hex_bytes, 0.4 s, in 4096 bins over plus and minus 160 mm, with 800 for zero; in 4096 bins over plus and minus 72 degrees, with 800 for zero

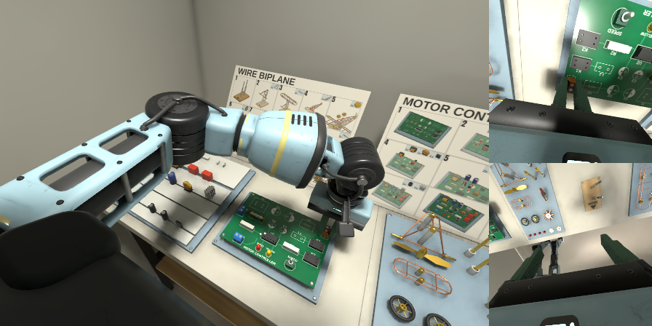R 491 167 -17, 0 100 0, 85 0 -52, 110. L 193 460 286, 0 100 0, -86 0 51, 13. Base. Head 31 41. Camera 492, 0 66 75, 100 0 0

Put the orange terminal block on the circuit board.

8008008008008008000008027FE845800800800EC3800800800800800
